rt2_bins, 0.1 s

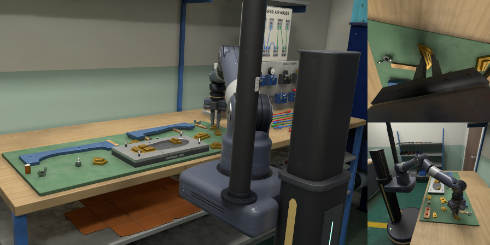R 595 -393 35, 0 0 -100, -89 -46 0, 15. Base. Camera -616 796 457, 75 -62 -24, -63 -78 4

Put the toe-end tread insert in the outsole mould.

0 127 130 138 128 128 130 238 128 128 128
